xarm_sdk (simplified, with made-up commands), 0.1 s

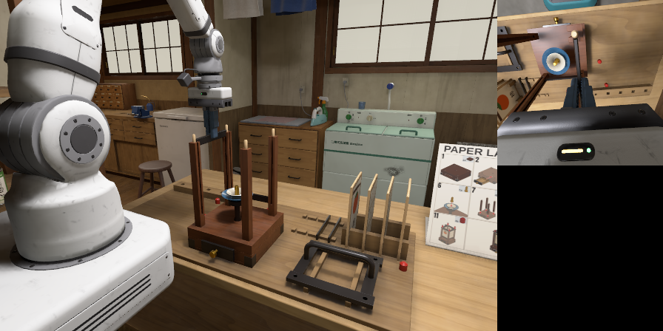R 486 47 320, 1 1 -100, -1 100 1, 5. Base. Camera -166 -444 482, 83 48 -30, 50 -87 -2
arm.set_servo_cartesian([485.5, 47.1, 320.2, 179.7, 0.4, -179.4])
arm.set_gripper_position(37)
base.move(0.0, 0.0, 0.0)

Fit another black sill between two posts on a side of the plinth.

arm.set_servo_cartesian([485.7, 47.1, 281.9, 179.6, 0.4, -179.4])
arm.set_gripper_position(53)
